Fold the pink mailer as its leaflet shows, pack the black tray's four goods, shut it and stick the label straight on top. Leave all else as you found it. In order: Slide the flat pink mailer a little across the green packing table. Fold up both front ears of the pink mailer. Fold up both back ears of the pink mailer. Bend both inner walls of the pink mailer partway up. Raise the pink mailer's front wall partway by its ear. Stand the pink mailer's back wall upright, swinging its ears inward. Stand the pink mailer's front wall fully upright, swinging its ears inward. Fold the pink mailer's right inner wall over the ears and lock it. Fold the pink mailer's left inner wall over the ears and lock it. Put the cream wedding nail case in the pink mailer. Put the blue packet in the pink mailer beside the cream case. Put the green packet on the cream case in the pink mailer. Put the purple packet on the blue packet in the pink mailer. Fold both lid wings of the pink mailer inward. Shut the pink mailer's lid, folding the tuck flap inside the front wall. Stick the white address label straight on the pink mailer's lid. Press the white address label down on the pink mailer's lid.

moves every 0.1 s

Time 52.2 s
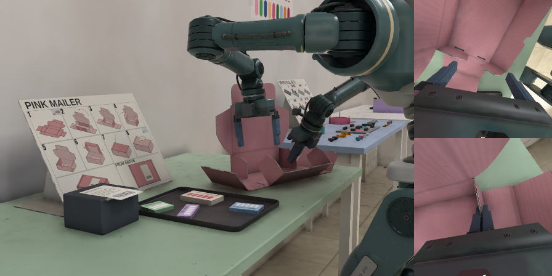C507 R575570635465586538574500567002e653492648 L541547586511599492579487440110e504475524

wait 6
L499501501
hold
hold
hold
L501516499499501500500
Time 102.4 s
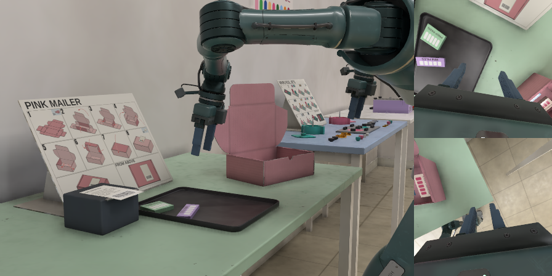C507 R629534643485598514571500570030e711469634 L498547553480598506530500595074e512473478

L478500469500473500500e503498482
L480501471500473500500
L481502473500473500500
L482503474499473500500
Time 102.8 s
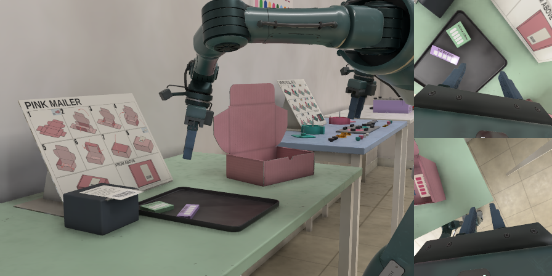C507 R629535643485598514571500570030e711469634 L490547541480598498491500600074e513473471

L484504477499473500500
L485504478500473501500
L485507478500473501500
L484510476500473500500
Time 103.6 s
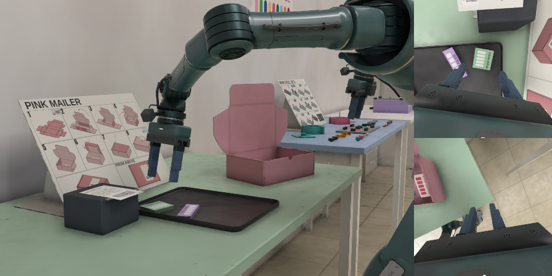C507 R629535643485598514571500570030e711469634 L476559521485598486431500572074e514477466

L493512490
hold
L500500500
L500500500500500500500
L500500500
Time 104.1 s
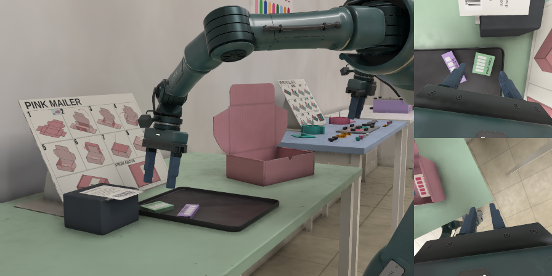C507 R629535643485598514571500570030e711469634 L475560519486598485429500570074e515478466

hold
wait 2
L500499501
hold
hold
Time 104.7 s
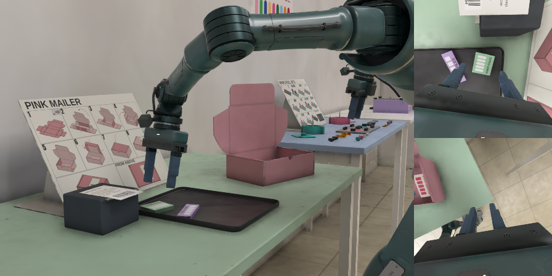C507 R629535643485598514571500570030e711469634 L475560519486598485429500570074e514478466

hold
L500507500500500500495
L499514499
L498519499
L497519499500499500495
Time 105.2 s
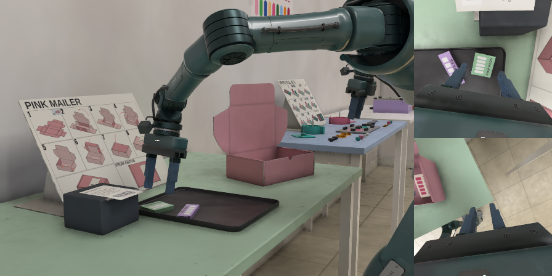C507 R629535643485598514571500570030e711469634 L475565519486598485429500570069e514479467

L498520499
L500520499500500500495
L500517500
L500513500500500500495
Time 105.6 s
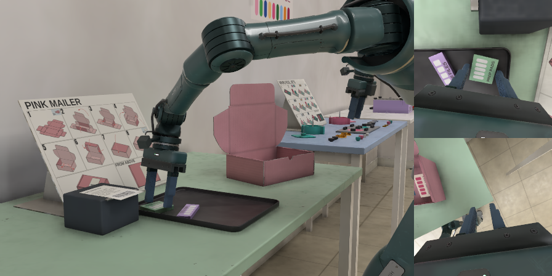C507 R629535643485598514571500570030e711469634 L474573519486598485428500570059e514483470

L500508500
L500504500500500500495
L500501500
L500501500500500500495
hold
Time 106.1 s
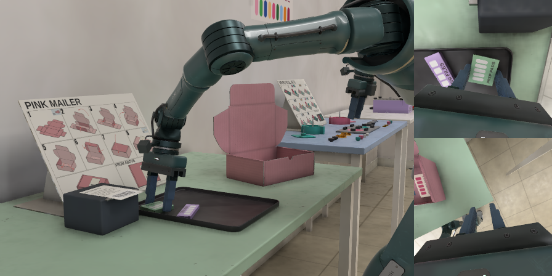C507 R629535643485598514571500570030e711469634 L474575519486598485428500570053e514484471

L500501500500500500505
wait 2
L500486500e500491496
L501471501500501500500e501485490
L505455508500504500500e501482490
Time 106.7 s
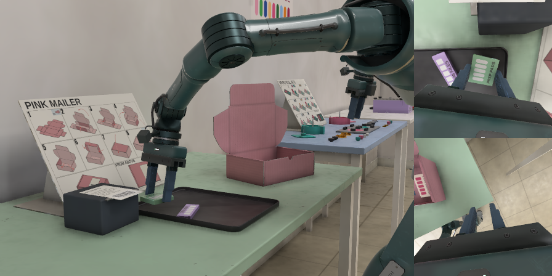C507 R629535643485598514571500570030e711469634 L474569519486598485429500570053e514480469

L512450516500509500500
L517455526500516500500
L521468530500522500500
L520480529500526500500
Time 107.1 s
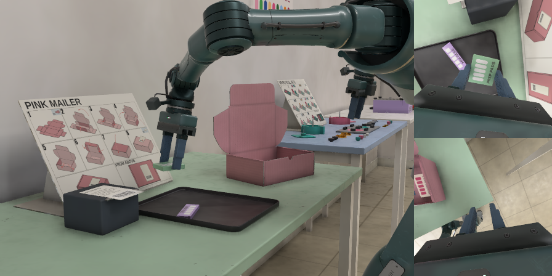C507 R629535643485598514571500570030e711468634 L482550530482598490449500586053e514475467

L518487526500527500500
L516493523500527500500
L516495523500528500500e497496508
L516497523500527500500e498496510
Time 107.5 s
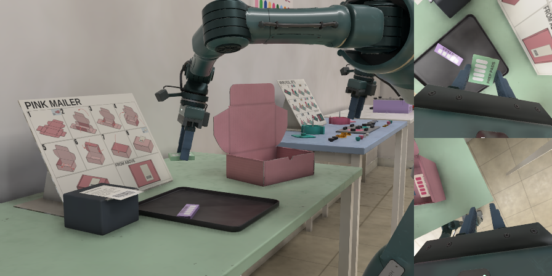C507 R629535643485598514571500570030e711468634 L488547539479598496481500598053e513474470

L518497526500527500500e498497512
L519499528500527499500e497500516
L521499530500527499500e497500517
L522500532500527500500e497499520
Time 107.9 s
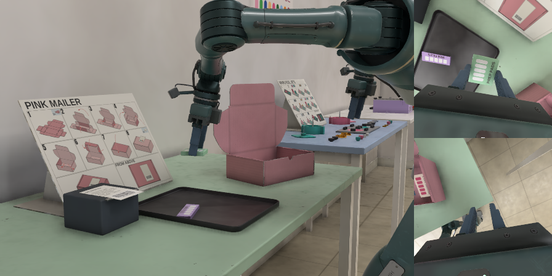C507 R629535643485598514571500570030e711469634 L497547552480598505526500597053e512473476

L525501534500527500500e497499523
L530501539500527500500e497501529
L536502544500525500500e498502535
L541503547501520500500e501501544
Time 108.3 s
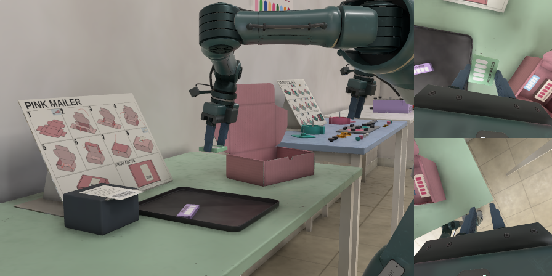C507 R629535643485598514571500570030e711468634 L511547568483598512559500581053e511473488

L545503548501514500500e503502549
L546502547500508500500e507503551
L548503546500506500500e512504554
L548503546500504500500e516505554
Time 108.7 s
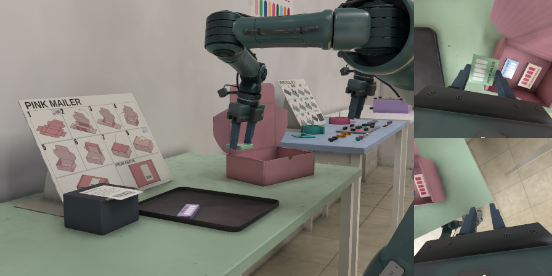C507 R629535643485598514571500570030e711469634 L530549588485598514569501573053e514474509

L548503546501504500500e520506552
L547504546501504500500e524505551
L546503545501504500500
L543503541500504500500
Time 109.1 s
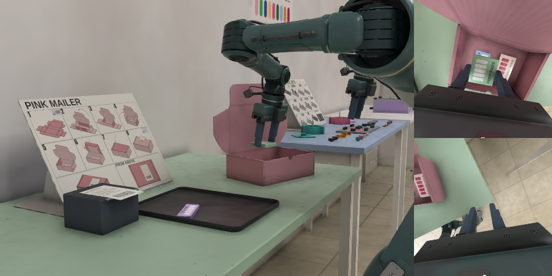C507 R629535643485598514571500570030e711470634 L550550607485598515573500569053e525477531

L539501537500504500500
L531502530
L524502524501502500500
L514501514
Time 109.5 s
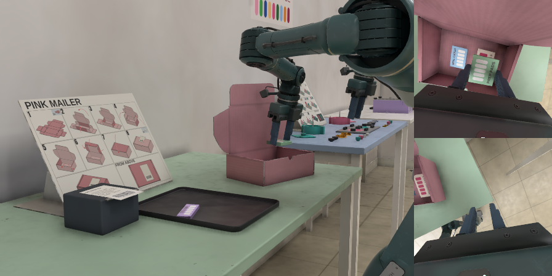C507 R629535643485598514571500570030e711469634 L562551618486598515575500566053e536480544

hold
hold
hold
hold
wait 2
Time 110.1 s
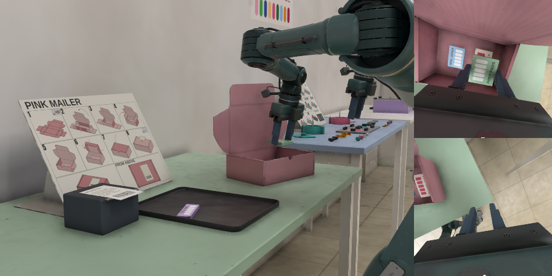C507 R629535643485598514571500570030e711469634 L563551619486598516575500566053e537480545

hold
L499500500
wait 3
L500515500
L499531501
